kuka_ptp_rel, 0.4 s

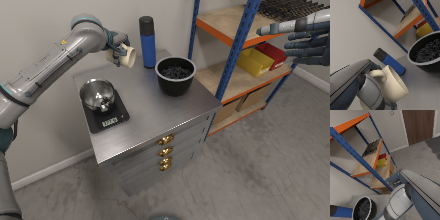R joints 143 77 90 128 49 114 -73, 454 -223 417, 69 54 -48, 41 -84 -36, 93, tips 15 -10 122, 21 103 119, 4 105 123, -13 105 119, -28 101 98. L joints 86 48 111 91 -102 -75 47, 694 184 219, 31 7 -95, -92 28 -28, 70, tips 12 -4 123, 22 -90 122, 4 -87 123, -12 -88 119, -28 -90 104. Torso joints 780. Camera 127 2 571, 64 2 -77, 3 -100 0

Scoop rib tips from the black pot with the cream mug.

R: PTP_REL {A1 0.01, A2 0.03, A3 0.01, A4 0.06, A5 0.00, A6 0.02, A7 0.02}
L: PTP_REL {A1 1.27, A2 -16.93, A3 -0.02, A4 -17.13, A5 -3.08, A6 4.61, A7 -10.82}
L: GRIP(54.8)
L: SET_little({little_x 0.1, little_y -1.0, little_z 0.0})
